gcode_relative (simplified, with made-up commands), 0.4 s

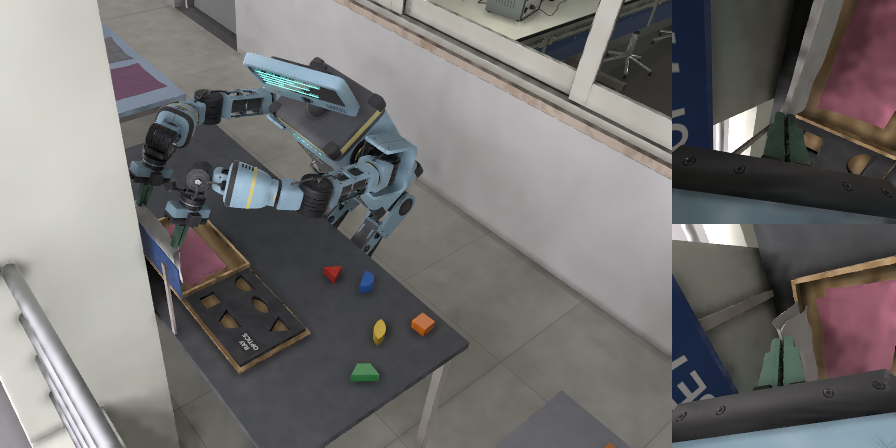R 742 -68 972, 42 1 -91, -91 0 -42, 3. L 746 153 973, 43 1 -90, -90 0 -43, 2. Base. Camera 1268 1388 2153, -51 -57 -64, -78 62 6

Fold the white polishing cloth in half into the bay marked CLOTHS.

T1 G91 G1 X1.1 Y0.3 Z-0.1 A0.3 B-0.1 C0.1 S4.7
T2 G91 G1 X1.2 Y0.2 Z-0.1 A0.0 B0.0 C0.0 S0.0
